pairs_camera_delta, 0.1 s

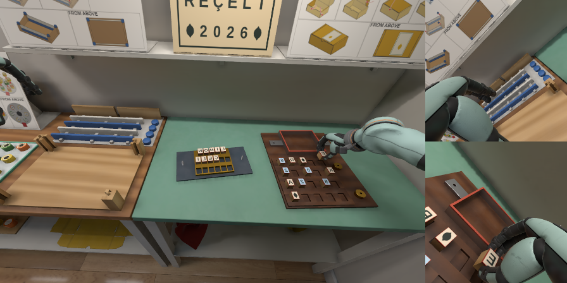R 394 44 608, -3 72 70, -4 -70 71, 19, tips 13 23 104, 20 55 105, 6 55 105. L -358 -70 315, -3 71 70, 13 70 -71, 81, tips 13 10 103, 18 -89 104, 3 -90 105. Base. Camera 509, 3 -71 -70

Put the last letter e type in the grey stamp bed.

R: position x=-44 y=-2 z=-1 rotation rx=+0.1 ry=-0.7 rz=-0.4 grip=-15 thumb thumb_x=+1 thumb_y=+16 thumb_z=-5 index index_x=-1 index_y=-7 index_z=-2 middle middle_x=+0 middle_y=-8 middle_z=-3 | L: position x=+0 y=+0 z=+0 rotation rx=+0.0 ry=+0.1 rz=+0.0 | base forward=+0 left=+0 turn_left=+0.0
